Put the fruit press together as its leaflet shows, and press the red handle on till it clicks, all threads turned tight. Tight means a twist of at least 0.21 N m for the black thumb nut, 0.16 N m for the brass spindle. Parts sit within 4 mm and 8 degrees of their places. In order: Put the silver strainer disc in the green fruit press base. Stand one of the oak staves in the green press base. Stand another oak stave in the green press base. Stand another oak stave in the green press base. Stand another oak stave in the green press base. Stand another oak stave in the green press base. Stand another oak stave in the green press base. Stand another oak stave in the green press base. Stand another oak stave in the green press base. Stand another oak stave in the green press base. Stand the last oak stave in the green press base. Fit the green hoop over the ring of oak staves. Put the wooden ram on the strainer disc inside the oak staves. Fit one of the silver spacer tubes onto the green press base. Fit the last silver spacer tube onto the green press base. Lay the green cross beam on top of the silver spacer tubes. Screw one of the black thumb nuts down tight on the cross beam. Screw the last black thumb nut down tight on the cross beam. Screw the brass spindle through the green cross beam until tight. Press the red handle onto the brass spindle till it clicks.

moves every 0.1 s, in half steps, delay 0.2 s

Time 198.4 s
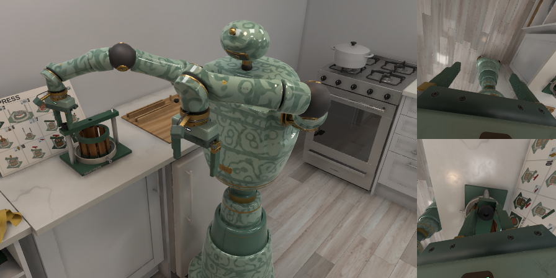C531 R362678559500600501404499527043e431599547 L498633437500600500420500560110e568592450

hold
R502500500500500500460
R502500500500500500460
R500498500500500500470
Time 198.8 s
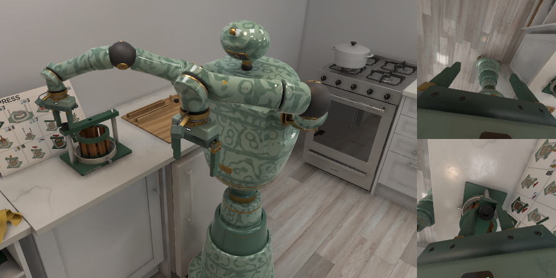C531 R362678559500600501403499523030e431599548 L498633436500600500420500560110e568592450

hold
R502498502500524500500
R502500502500568500500
R502500500500596500500
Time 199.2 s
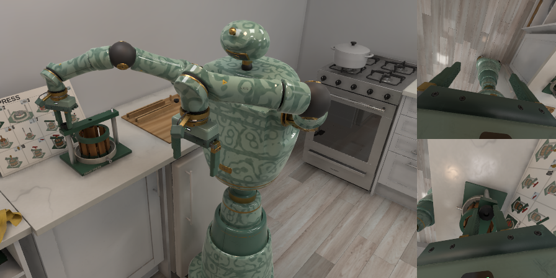C531 R362678559500600501403499525030e431599547 L498633437500600500420500560110e568592450

R502500500500602500500
R502500500500604500500
R502500502500604500500
R502500500500604500500
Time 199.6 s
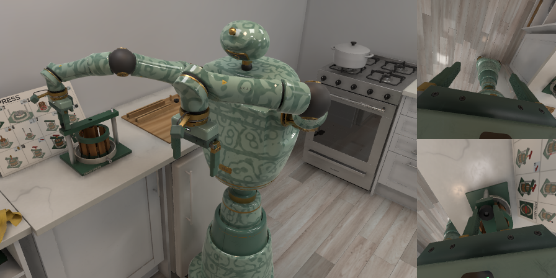C531 R362678559500600501452499588030e431606541 L498633437500600500420500560110e568592450

R502500500500604500500
R502500500500604500500
R502500500500604500500
R502500500502602500500e500530490
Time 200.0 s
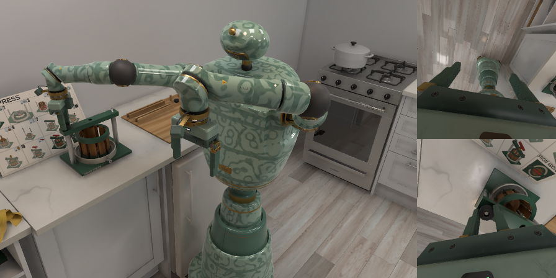C531 R363678559500600501529499596030e431614537 L498633437500600500420500560110e568592450

R502500500502602500500
R502500500500604500500
R502500500500604500500
R502500500500604500500
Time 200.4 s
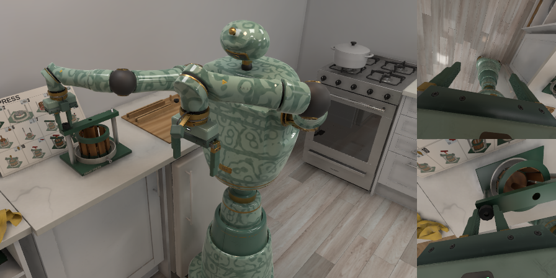C531 R363678559500600501584499555030e431621535 L498633437500600500420500560110e568592450

R502500500500604500500
R502500500500604500500
R500500500500604500500
R500500500500602500500e498528502
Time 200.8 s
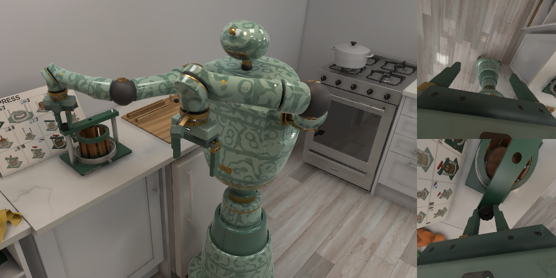C531 R363678559500600501597500478030e431630534 L498633437500600500420500560110e568592450

R500500500500602500500
R500500500500604500500
R500500500500604500500
R500500500500604500500
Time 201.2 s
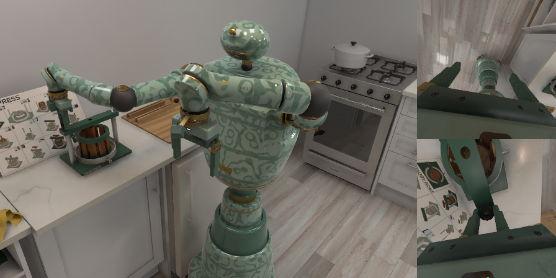C531 R363678559501600501544501410030e430637535 L498633437500600500420500560110e568592450

R500500500500604502500
R500500500500604502500
R500500500500604500500
R500500500500604500500
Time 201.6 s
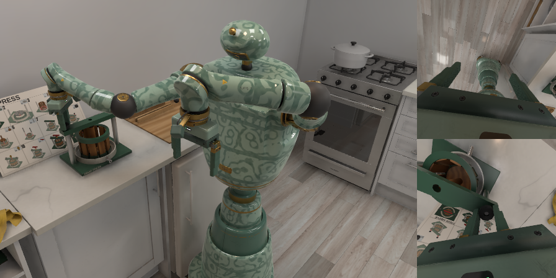C531 R363678559500600501466501406030e429644537 L498633437500600500420500560110e568592450

R500500502500602500500e495524514
R500500502500580500500
R500500500500538500500
hold
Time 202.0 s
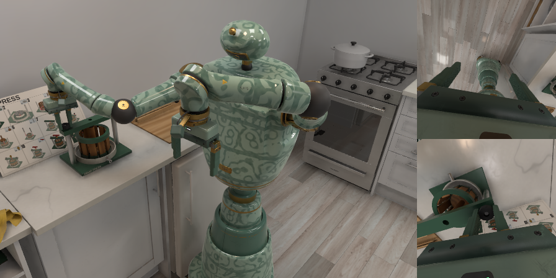C531 R363678559500600501415501448030e428650540 L498633437500600500420500560110e568592450

hold
hold
R500500500500500500513
hold
hold
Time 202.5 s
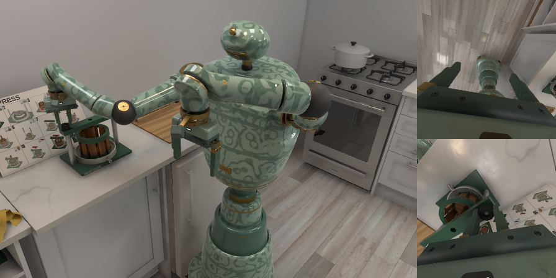C531 R363678559500600501410501456031e428650541 L498633437500600500420500560110e568592450

R500498502
R500498502500476500500
R502498502500432500500
R502498500500402500500
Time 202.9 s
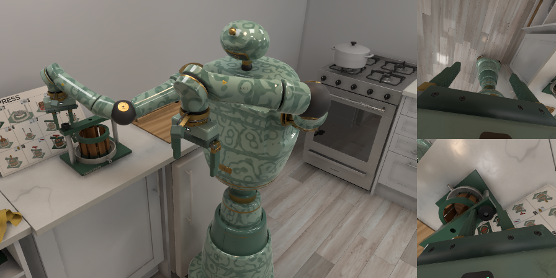C531 R363678559500600501414501450043e428649540 L498633436500600500420500560110e568592450

R502498498500394500500
R500498500502394500500
R500498500502396502500
R502498500500396500500
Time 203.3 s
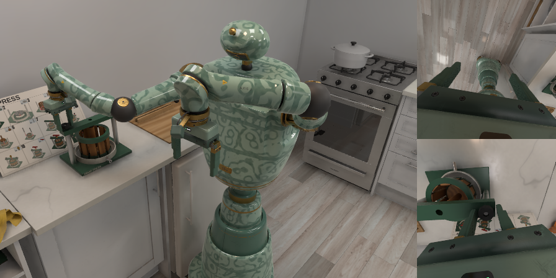C531 R363678559500600501474501403043e429643537 L498633436500600500420500560110e568592450

R502498502500394500500e504460490
R502498500500394500500
R502498500502394500500
R502498500502394500500
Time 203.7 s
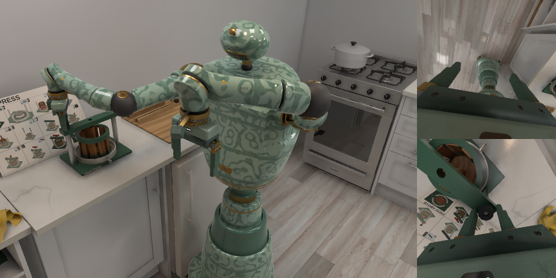C531 R363678559500600501544500410043e430635535 L498633436500600500420500560110e568592450

R502498500500394500500
R500498502500394500500
R500498502500396500500
R502500502500396500500e504462502
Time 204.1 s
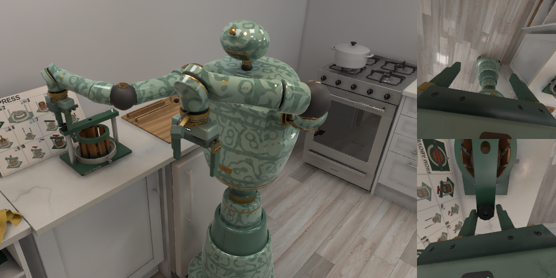C531 R363678559500600501598500481043e431628534 L498633436500600500420500560110e568592450

R502500502500394502500
R502498500500394502500
R502498500502394500500
R500498502502394500500
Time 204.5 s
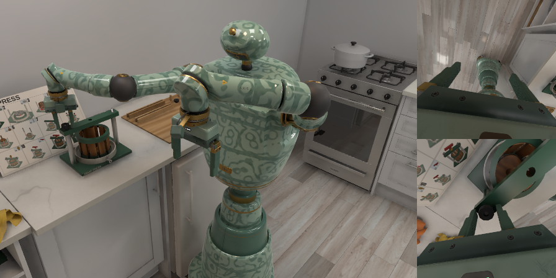C531 R363678559500600500587500549043e432620535 L498633436500600500420500560110e568592450

R500498502500394500500e499462514
R500498502500396500500
R500498502500396500500
R500498502500394500500
